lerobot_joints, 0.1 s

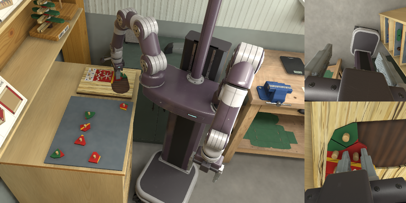R joints 119 31 56 73 0 20 103, -116 -513 37, 0 0 -100, 67 75 0, 25. L joints 3 17 12 117 0 34 -3, 393 206 236, 0 0 -100, 0 -100 0, 94. Torso joints 870. Base. Camera 950 193 1127, -64 -27 -72, -45 89 7
{"right_j1.pos": 118.5, "right_j2.pos": 30.7, "right_j3.pos": 56.4, "right_j4.pos": 72.8, "right_j5.pos": 0.0, "right_j6.pos": 19.9, "right_j7.pos": 103.3, "right_grip.pos": 26, "left_j1.pos": 3.2, "left_j2.pos": 17.4, "left_j3.pos": 12.3, "left_j4.pos": 116.9, "left_j5.pos": 0.0, "left_j6.pos": 33.5, "left_j7.pos": -3.2, "left_grip.pos": 100, "t1.pos": 870.1, "forward.pos": 0.0, "left.pos": 0.0, "turn_left.pos": 0.0}

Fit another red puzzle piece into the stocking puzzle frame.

{"right_j1.pos": 118.2, "right_j2.pos": 26.7, "right_j3.pos": 56.5, "right_j4.pos": 75.7, "right_j5.pos": 0.0, "right_j6.pos": 21.0, "right_j7.pos": 103.3, "right_grip.pos": 26, "left_j1.pos": 3.3, "left_j2.pos": 17.4, "left_j3.pos": 12.3, "left_j4.pos": 116.9, "left_j5.pos": 0.0, "left_j6.pos": 33.5, "left_j7.pos": -3.3, "left_grip.pos": 100, "t1.pos": 870.2, "forward.pos": -0.1, "left.pos": -0.1, "turn_left.pos": 0.0}
